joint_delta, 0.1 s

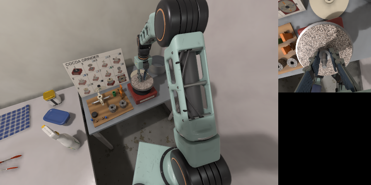R joints -24 42 -2 87 2 50 -14, 545 219 181, 0 1 -100, 58 -82 -1, 29. Torso joints 334. Base. Camera -7 148 769, 58 10 -81, 17 -99 0

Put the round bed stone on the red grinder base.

R498529499506496466504471 B500500500
